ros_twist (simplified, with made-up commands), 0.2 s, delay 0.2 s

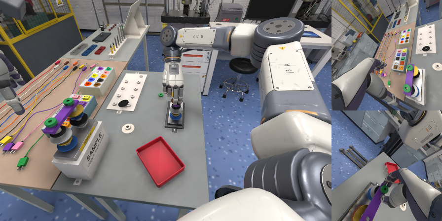R 483 -364 139, 0 -1 -100, -84 55 -1, 29, tips 15 25 124, 24 69 125, 6 69 125, -10 40 66, -21 40 60. L 524 63 328, 0 0 -100, -100 0 0, 96, tips 15 12 123, 21 -106 124, 4 -106 125, -13 -107 122, -28 -104 102. Base. Head -36 45. Camera 117 -48 539, 58 -42 -70, -58 -81 0

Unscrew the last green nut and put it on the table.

right_twist: {linear: {x: -0.004, y: -0.002, z: -0.004}, angular: {x: 0.01, y: 0.01, z: -2.05}}
right_gripper: {position: 0.030}
right_thumb: {thumb_x: 0.000, thumb_y: 0.000, thumb_z: 0.000}
right_index: {index_x: 0.000, index_y: 0.000, index_z: 0.000}
right_middle: {middle_x: 0.000, middle_y: 0.000, middle_z: 0.000}
right_ring: {ring_x: 0.000, ring_y: 0.000, ring_z: 0.000}
right_little: {little_x: 0.000, little_y: 0.000, little_z: 0.000}
left_twist: {linear: {x: 0.000, y: 0.000, z: 0.000}, angular: {x: 0.00, y: 0.00, z: 0.00}}
left_gripper: {position: 0.096}
left_thumb: {thumb_x: 0.000, thumb_y: 0.000, thumb_z: 0.000}
left_index: {index_x: 0.000, index_y: 0.000, index_z: 0.000}
left_middle: {middle_x: 0.000, middle_y: 0.000, middle_z: 0.000}
left_ring: {ring_x: 0.000, ring_y: 0.000, ring_z: 0.000}
left_little: {little_x: 0.000, little_y: 0.000, little_z: 0.000}
cmd_vel: {linear: {x: 0.000, y: 0.000}, angular: {z: 0.00}}
head: {pan: 0.00, tilt: 0.00}
